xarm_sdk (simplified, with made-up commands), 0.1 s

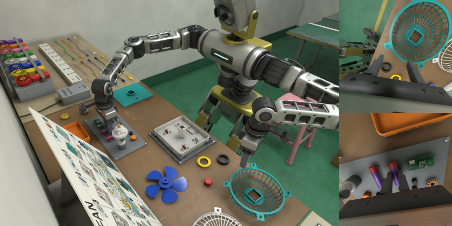R 568 -181 23, 0 0 -100, 0 -100 0, 17. L 286 324 100, 0 0 -100, 96 27 0, 64. Base. Camera 845 585 718, -49 -61 -62, -79 61 2
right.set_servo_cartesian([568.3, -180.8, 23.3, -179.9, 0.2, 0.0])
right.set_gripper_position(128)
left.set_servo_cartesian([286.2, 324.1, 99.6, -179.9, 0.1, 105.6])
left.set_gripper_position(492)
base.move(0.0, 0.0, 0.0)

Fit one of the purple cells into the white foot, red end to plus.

right.set_servo_cartesian([558.8, -173.6, 48.6, -179.8, 0.1, 0.0])
right.set_gripper_position(3)
left.set_servo_cartesian([286.1, 324.1, 99.7, -179.9, 0.1, 105.6])
base.move(-0.2, 0.1, 0.0)
